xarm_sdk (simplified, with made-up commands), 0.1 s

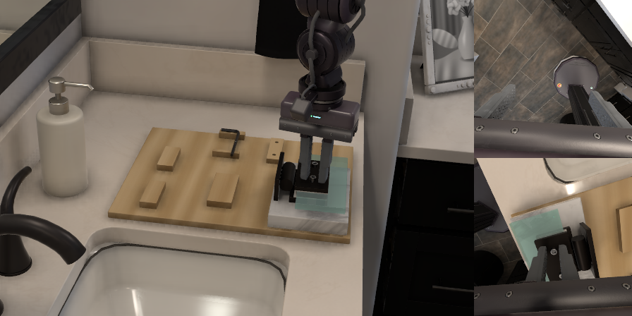R 236 -412 84, 0 0 -100, 64 -77 0, 18. L 343 296 351, 0 0 -100, 0 -100 0, 110. Base. Camera 897 430 697, -46 -74 -49, -86 51 3
right.set_servo_cartesian([235.5, -411.8, 83.5, -179.7, 0.1, 39.6])
right.set_gripper_position(135)
left.set_servo_cartesian([343.0, 296.0, 350.6, -179.9, 0.1, 0.0])
left.set_gripper_position(850)
base.move(0.0, 0.0, 0.0)

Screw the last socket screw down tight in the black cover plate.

right.set_servo_cartesian([235.7, -412.1, 83.9, -179.8, -0.1, 68.5])
left.set_servo_cartesian([343.1, 295.9, 350.5, -179.9, 0.1, 0.0])
